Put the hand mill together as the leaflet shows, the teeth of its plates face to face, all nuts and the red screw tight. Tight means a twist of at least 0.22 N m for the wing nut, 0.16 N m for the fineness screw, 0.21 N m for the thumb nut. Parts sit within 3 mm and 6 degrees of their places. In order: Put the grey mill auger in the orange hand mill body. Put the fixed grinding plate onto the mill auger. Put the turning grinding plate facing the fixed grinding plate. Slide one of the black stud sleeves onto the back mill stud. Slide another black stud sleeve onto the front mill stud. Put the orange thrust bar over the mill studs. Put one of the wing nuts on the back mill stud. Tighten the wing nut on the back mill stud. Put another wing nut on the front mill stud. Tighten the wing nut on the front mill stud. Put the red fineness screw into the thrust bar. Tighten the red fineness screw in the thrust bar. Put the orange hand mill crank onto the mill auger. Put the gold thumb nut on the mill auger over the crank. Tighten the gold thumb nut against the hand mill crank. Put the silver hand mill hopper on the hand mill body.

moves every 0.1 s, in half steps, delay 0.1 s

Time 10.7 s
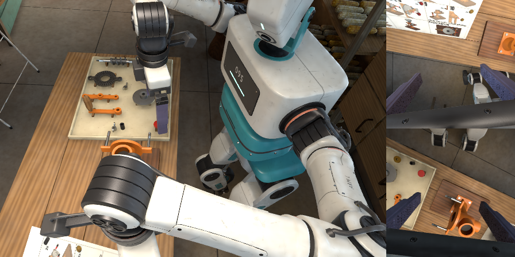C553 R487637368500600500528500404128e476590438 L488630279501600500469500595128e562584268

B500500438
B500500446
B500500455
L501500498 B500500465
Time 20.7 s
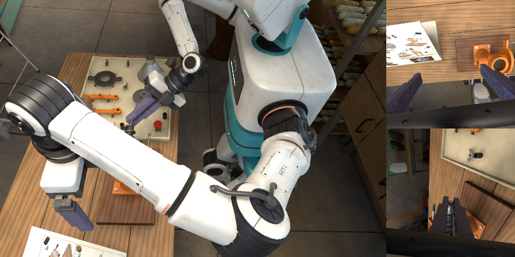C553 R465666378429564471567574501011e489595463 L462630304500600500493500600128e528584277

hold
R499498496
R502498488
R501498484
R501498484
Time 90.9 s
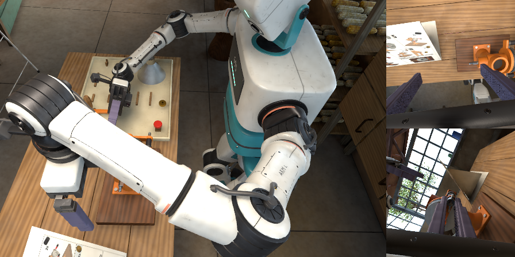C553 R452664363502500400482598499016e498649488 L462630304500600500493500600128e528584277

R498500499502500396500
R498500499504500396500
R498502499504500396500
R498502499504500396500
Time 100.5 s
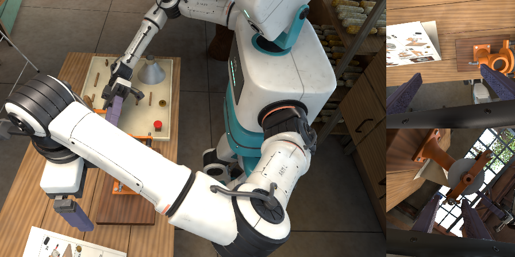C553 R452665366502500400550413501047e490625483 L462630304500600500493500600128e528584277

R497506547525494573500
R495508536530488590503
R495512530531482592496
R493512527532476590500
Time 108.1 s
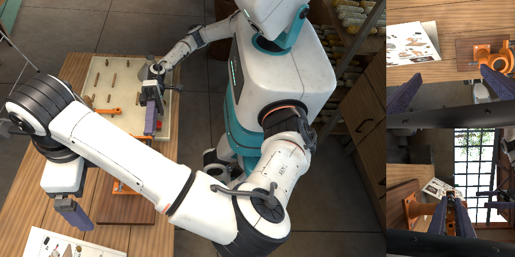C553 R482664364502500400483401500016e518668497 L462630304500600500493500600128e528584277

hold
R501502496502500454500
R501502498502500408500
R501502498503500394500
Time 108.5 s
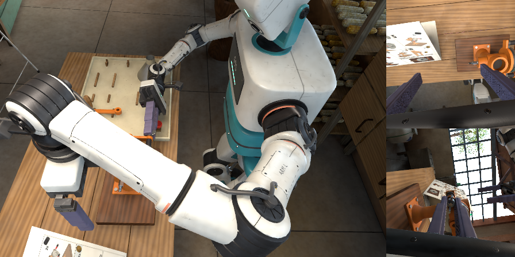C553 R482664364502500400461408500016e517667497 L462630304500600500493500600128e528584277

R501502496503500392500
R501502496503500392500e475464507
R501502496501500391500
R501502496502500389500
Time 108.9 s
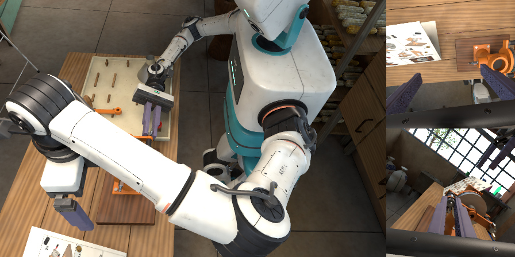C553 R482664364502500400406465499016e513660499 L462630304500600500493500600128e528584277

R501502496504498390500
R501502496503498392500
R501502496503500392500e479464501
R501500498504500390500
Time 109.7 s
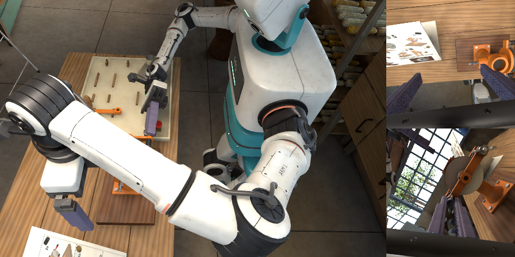C553 R482664364502500400472596499016e506648500 L462630304500600500493500600128e528584277

R501502498503498392500
R501502498503498392500e478460491
R501502498504500390500
R499502497504500390500
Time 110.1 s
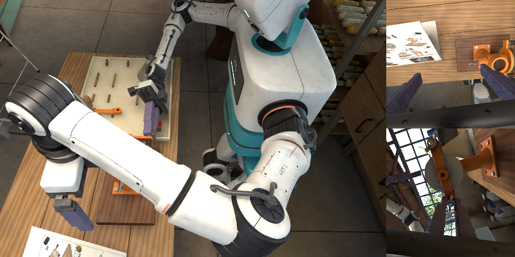C553 R482664364502499400551586501016e502641499 L462630304500600500493500600128e528584277

R501502498503500392500
R501502498503500392500
R501502498503498392500e480460483
R501502498503498392500
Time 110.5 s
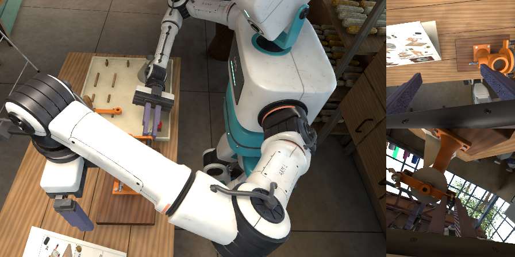C553 R482664364502499400598520502016e499635498 L462630304500600500493500600128e528584277

R501502498503500392500
R501502498503500392500e483462480
R501502496503498392500
R501502496503498394500
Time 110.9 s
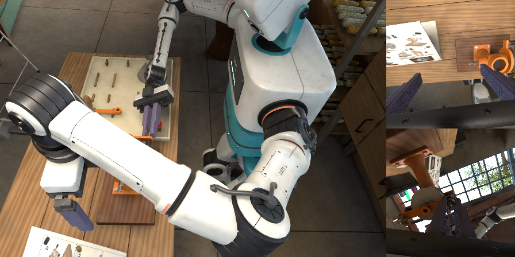C553 R482664364501499400582442502016e496627495 L462630304500600500493500600128e528584277

R501502496503500394500
R501502498503498392500e492478487
R501502498503498392500e496490492
R501502496503500392500e497496495
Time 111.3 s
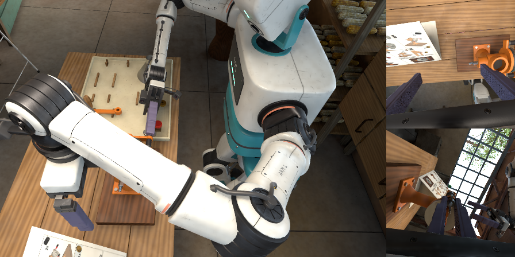C553 R482664364502500400514401501016e493621491 L462630304500600500493500600128e528585277

R501502496503500392500e499502496
R501502496503500392500
R501502498503500400500
R501502498501500437500
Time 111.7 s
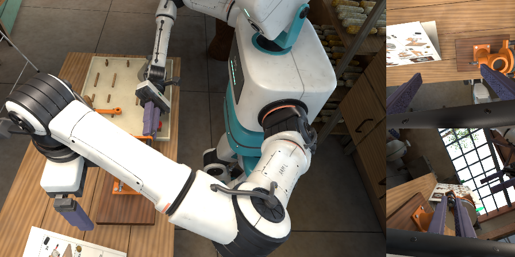C553 R482664364502500400437422499016e493620491 L462630304500600500493500600128e528584277

hold
hold
hold
R501502498500500500531
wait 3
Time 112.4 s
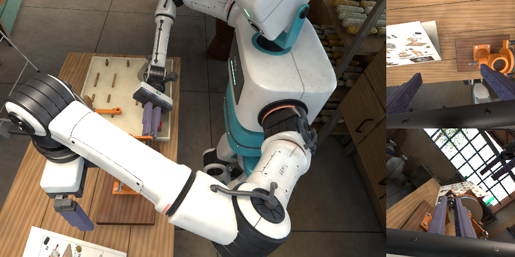C553 R482664364502500400424435499016e493618489 L462630304500600500493500600128e528584277

hold
hold
hold
hold
R500500500500500525500
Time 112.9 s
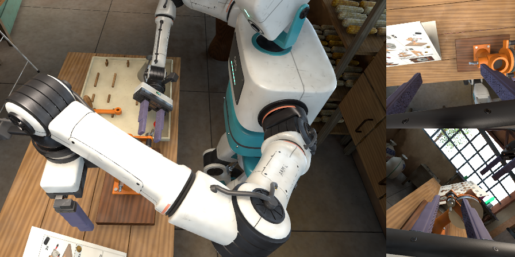C553 R482665364502500400424435499047e492618489 L462630304500600500493500600128e528584277

R500500500499500569500
R499500502497500600500
R499500504497500608500e510522520
R499500504499500609500
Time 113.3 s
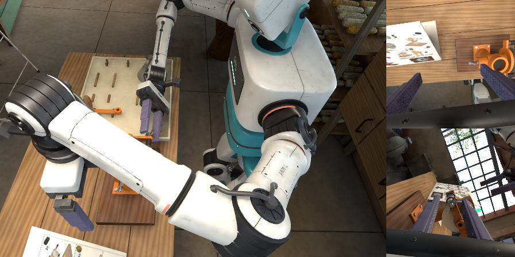C553 R482665364502500400460408500047e494622492 L462630304500600500493500600128e528584277

R501498503499500609500
R501500503499500609500
R499500502499500609500
R500500500497500608500
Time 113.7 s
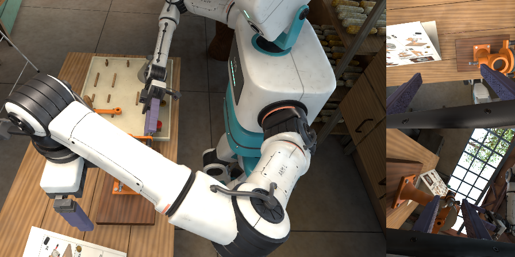C553 R482664364502500400541409501047e497629496 L462630304500600500493500600128e528584277

R500500500497500608500
R500500500499500609500
R500500500499500609500e512524508
R500500500497500606500
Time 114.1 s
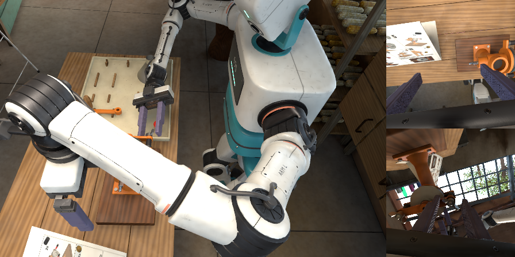C553 R482664364502500400595469502047e500636499 L462630304500600500493500600128e528584277

R500500500497500606500
R500500500497500608500
R500500500497500608500
R499502502497502608500
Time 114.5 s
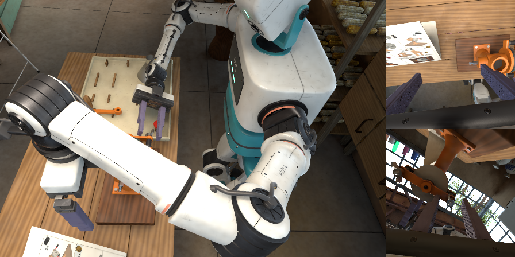C553 R482664364503500400587549502047e503643500 L462630304500600500493500600128e528584277

R500500500497502608500
R500500500499500607500
R500500500499500607500
R500500500497500608500
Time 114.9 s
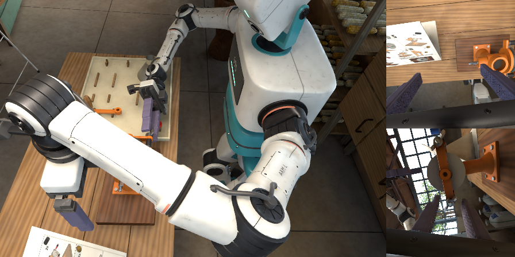C553 R482664364502500400522597501047e507649501 L462630304500600500493500600128e528584277

R503500499497500608500e515526499
R503500499497500594500
R500500500498500571500
R500500500499500544500
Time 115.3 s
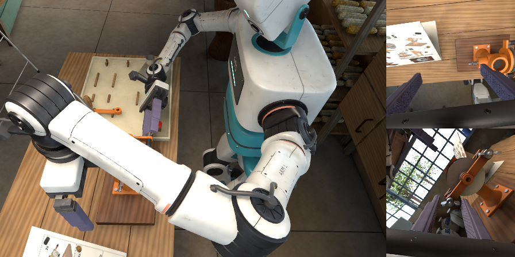C553 R482664364502500400447584499047e510655500 L462630304500600500493500600128e528584277

R500500500
R500500500
R498500499500500500500
R500500500500500500460
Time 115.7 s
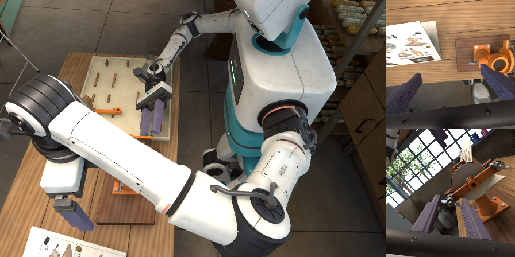C553 R482665364502500400431572499047e511657500 L462630304500600500493500600128e528584277

R500500500500500500460
R500500500501500498460
hold
R500500500500500500461
hold
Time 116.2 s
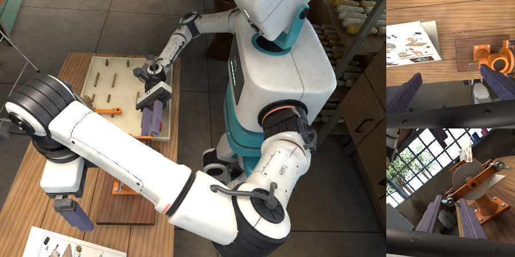C553 R482664364502500400431573499038e511657500 L462630304500600500493500600128e528584277

R500500500501500477500
R500500500502500435500
R500500500502500408500
R498500499503500400500
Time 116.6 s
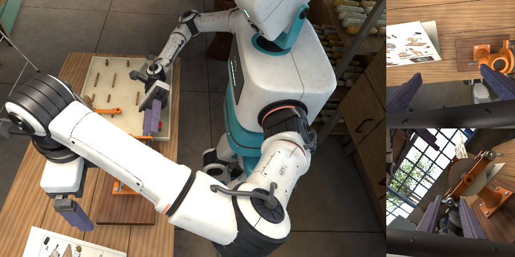C553 R482664364502500400458591499038e510655500 L462630304500600500493500600128e528584277

R498500499503500400500
R498502499503500400500
R498502499503500398500
R498502499503500398500
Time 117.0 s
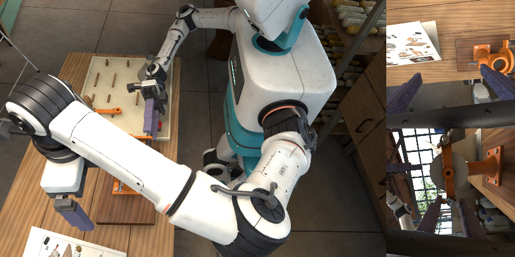C553 R482664364502500400533595500038e507650501 L462630304500600500493500600128e528584277

R498502499503500400500
R498502499503500400500e482466496
R500502500503500400500
R500504500503500400500
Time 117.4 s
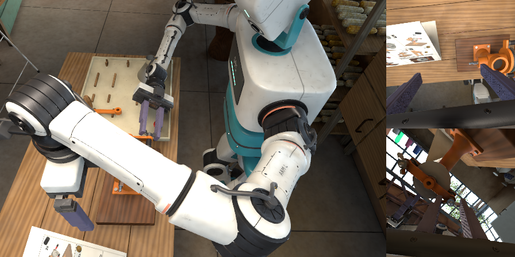C553 R482664364502499400589545502038e504643500 L462630304500600500493500600128e528584277

R500504500503500398500
R500504500503500398500
R500504500503498398500
R500504500503498400500
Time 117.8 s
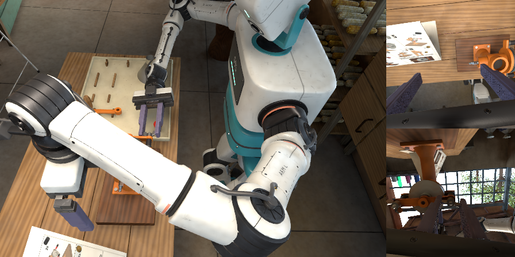C553 R482664364502499400595469502038e500637499 L462630304500600500493500600128e528584277

R500504500503500400500
R502504501503498398500e483460486
R502504501503498398500
R502502501503498400500
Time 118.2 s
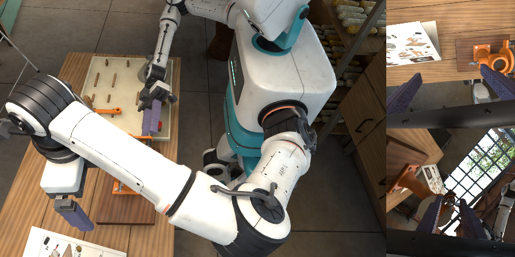C553 R482664364502500400546411501038e497630496 L462630304500600500493500600128e528584277

R502502501503500400500
R502502501501500399500e486466479
R502502501501498399500
R502502501501498399500
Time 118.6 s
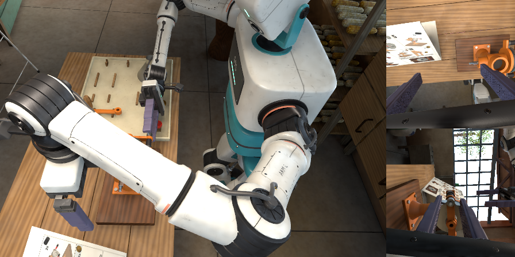C553 R482664364501500400472404500038e494623493 L462629304500600500493500600128e528584277

R502500501503500398500
R502500501503500398500
R502500501502500423500
R502500501500498462500
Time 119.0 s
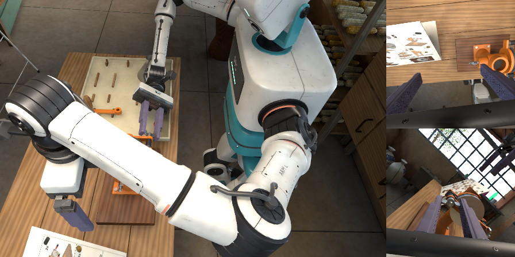C553 R482665364501500400414449499038e492617489 L462630304500600500493500600128e528584276

hold
R502500501500500500500
hold
hold
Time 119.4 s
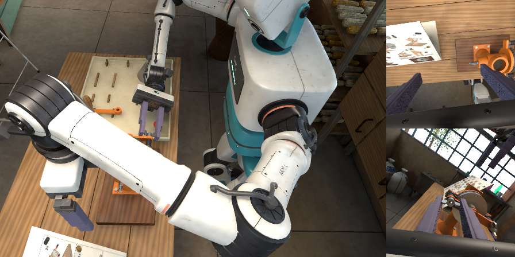C553 R482665364502500400409458498038e492616488 L462630304500600500493500600128e528584277

R502500501499500502514
R502500501500500500509
hold
hold
R498500499500500527500e500498500
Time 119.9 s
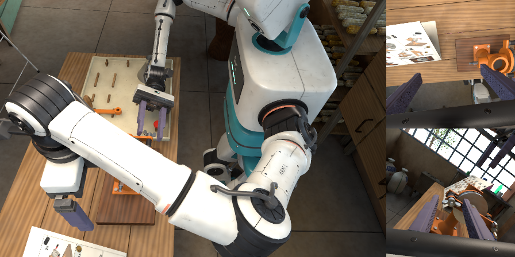C553 R482665364502500400409458498052e492616488 L462630304500600500493500600128e528584277

R498500499498500571500
R500498500498500598500
R502498501497500606500e517546531
R500500500499500609500
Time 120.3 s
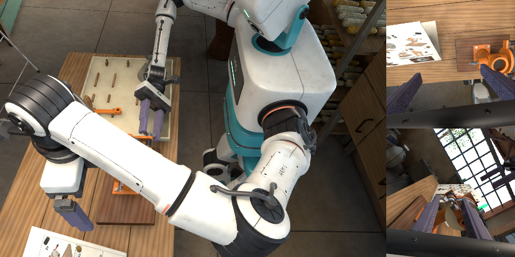C553 R482664364502500400445416499047e493619490 L462630304500600500493500600128e528584277

R497502501499500609500
R500502500499500609500
R500500500497500608500
R500500500497500608500
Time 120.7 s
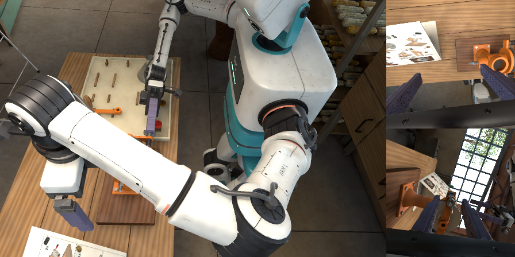C553 R482665364502500400525403500047e497629496 L462630304500600500493500600128e528584276

R499500502499500609500
R500500500499500609500
R500500500497500608500
R500500500497500608500e512528508
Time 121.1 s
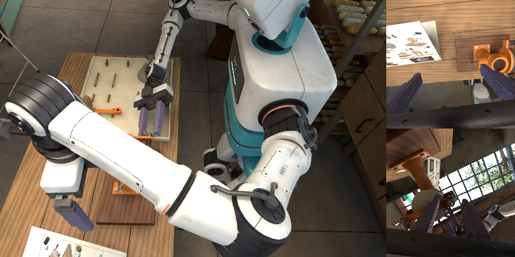C553 R482664364502500400589454502047e500636498 L462630304500600500493500600128e528584276

R500500500497500608500
R500498500497500606500
R500500500497502606500
R500500500499502609500
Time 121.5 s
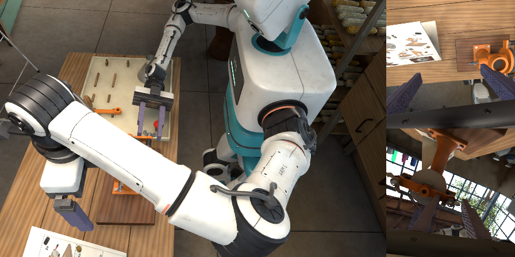C553 R482664364502500400594534502047e503643500 L462630304500600500493500600128e528584277

R500500500499500609500
R500500500497500608500
R500500500497500608500
R502500501497500606500
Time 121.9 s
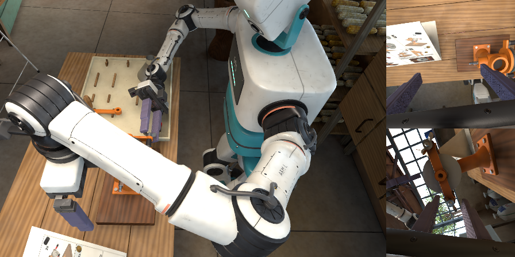C553 R482665364502500400538593501047e507650500 L462630304500600500493500600128e528584277

R502500501497500606500
R500500500497500594500
R500500500498500571500
R500500500499500544500
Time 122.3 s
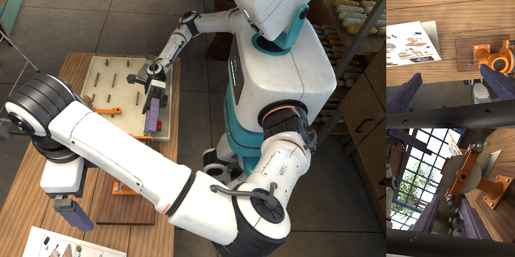C553 R482664364502500400465594499047e510656500 L462630304500600500493500600128e528584277

Re498498499
R500500500501500503500
hold
R500500500500500500460
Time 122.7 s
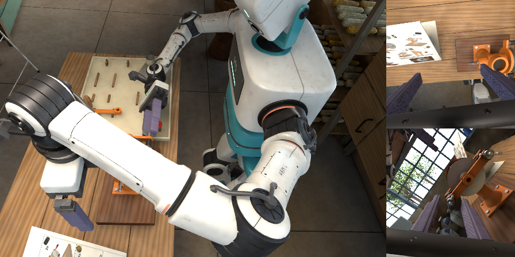C553 R482664364502501400452588499047e511656500 L462630304500600500493500600128e528584277

R500500500498500499460
R500500500500500500460
hold
R500500500500500500465
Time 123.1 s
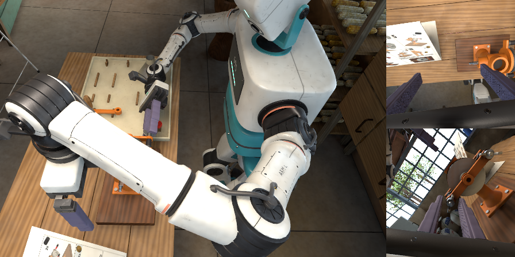C553 R482664364502500400452588499024e511656500 L462630304500600500493500600128e528584277

hold
hold
hold
R500502500502500475500
R501502498501500433500
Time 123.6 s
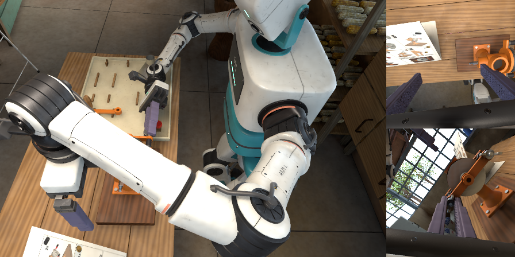C553 R482664364502500400454589499016e511656500 L462630304500600500493500600128e528584277

R501502498501500406500
R501502498503500398500
R500502500504498396500
R500502500504498396500
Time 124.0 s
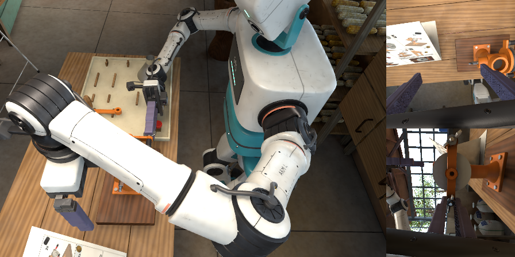C553 R482664364502499400522597500016e508652500 L462630304500600500493500600128e528584277

R500502500504500396500
R501502498504500396500
R501502498504500396500
R501502498504498396500
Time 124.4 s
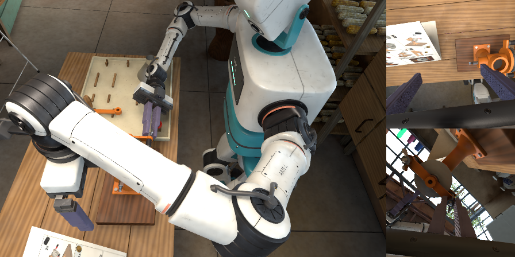C553 R482664364502499400585552501016e505647500 L462630304500600500493500600128e528584277

R501502498503498398500
R501502498503500398500
R501502498504500396500
R501502498504498396500e480460489
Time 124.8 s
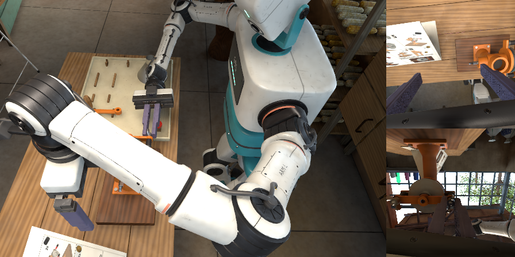C553 R482664364502499400597476502016e502641499 L462630304500600500493500600128e528584277

R501502498503498398500
R501502498503500398500
R501502498502500396500
R501502498502498396500e481458481
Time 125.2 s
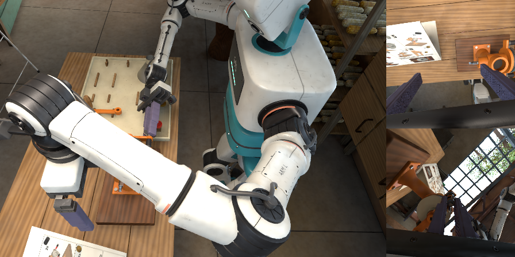C553 R482664364501500400551414501016e499633498 L462630304500600500493500600128e528584277

R501502498503498398500
R501502498503498398500
R501502498504500396500
R501502498504500396500
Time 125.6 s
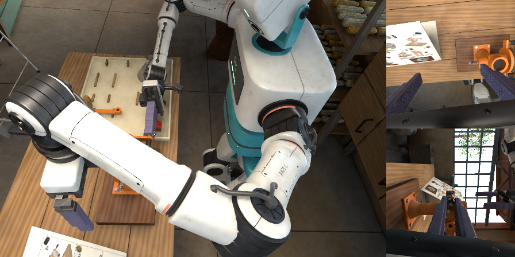C553 R482664364502500400475403500016e495626494 L462630304500600500493500600128e528584277

R501502498502500396500
R501502498502500398500e488468477 Le500500500
R501502498502498421500
R501502498502498463500
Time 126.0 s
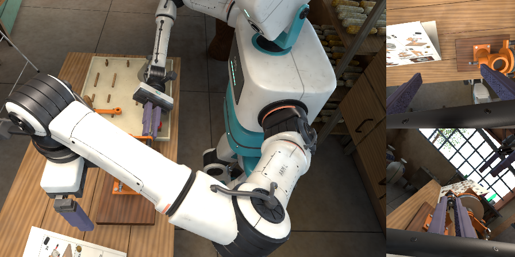C553 R482664364501500400415448499016e493619490 L462630304500600500493500600128e528584277

R501502498501500490500
hold
hold
R500502500501500503531
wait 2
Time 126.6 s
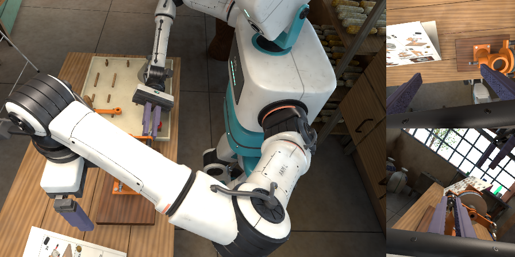C553 R482664364502500400410457498016e492617489 L462630304500600500493500600128e528584277

hold
hold
hold
hold
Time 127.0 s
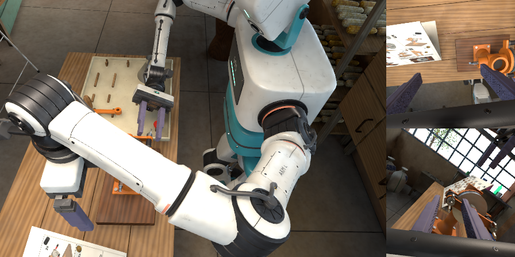C553 R482665364502500400410456498047e492617489 L462630304500600500493500600128e528584277

hold
R501498498498500525500
R501498498499500569500
R500500500497500600500
R499500502497500608500
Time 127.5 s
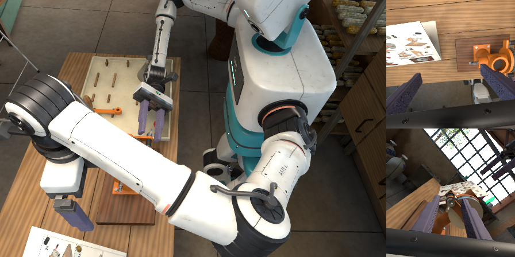C553 R482664364502500400430428499047e493620490 L462630304500600500493500600128e528584277

R499500502499500609500e510528514
R500500500499500609500
R500500500499500609500
R500502500499500609500
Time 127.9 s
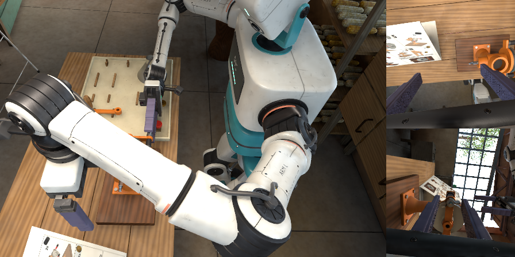C553 R482664364502500400506400500047e496626494 L462630304500600500493500600128e528584277

R500500500497500608500
R500500500497500608500
R500500500499500609500e512530508
R500500500499500609500
